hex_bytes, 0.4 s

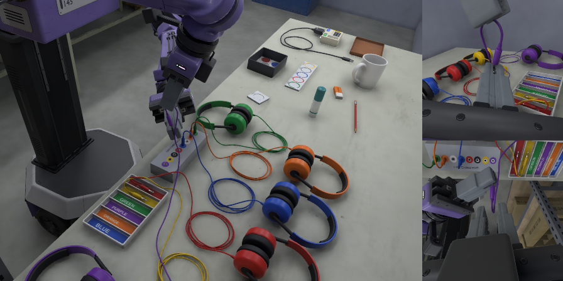R -44 373 538, -30 95 8, -25 0 -97, 18. L -35 451 536, 12 -2 -99, -93 33 -12, 2. Camera 1327, 6 66 75, 100 -9 0

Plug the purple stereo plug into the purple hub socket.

8038008637F0ABA804CEE81B8547BF7886A8671FBD
